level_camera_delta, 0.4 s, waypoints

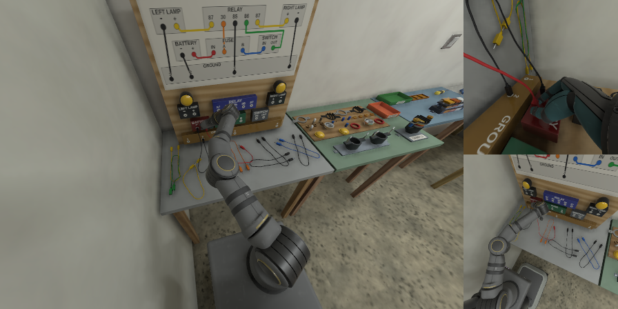R -137 538 679, -18 74 64, -96 0 -27, 0, tips 15 32 104, 14 52 107, 6 38 53. Base. Head -15 48. Camera 668, 0 74 67, 100 0 0

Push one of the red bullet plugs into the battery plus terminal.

R500499492499502500508t500493500i500506500m500500501 E500500
